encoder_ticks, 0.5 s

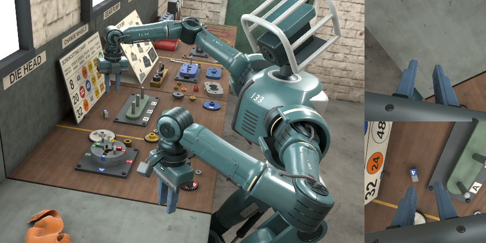R joints 117 42 -124 67 -66 85 -92, 561 -348 119, 0 0 -100, -94 -34 0, 28. L joints 111 74 -93 109 -79 105 -113, 394 371 151, 1 1 -100, 52 -85 0, 25. Torso joints 328. Base. Camera 483 1109 760, -12 -88 -47, -99 9 9
3381,2523,640,2805,1302,3016,1002,28,3316,2894,989,3286,1144,3237,762,25,328,0,0,2048

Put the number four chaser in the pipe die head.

3381,2524,640,2806,1302,3015,1002,28,3315,2894,988,3286,1144,3238,762,25,328,1,0,2065
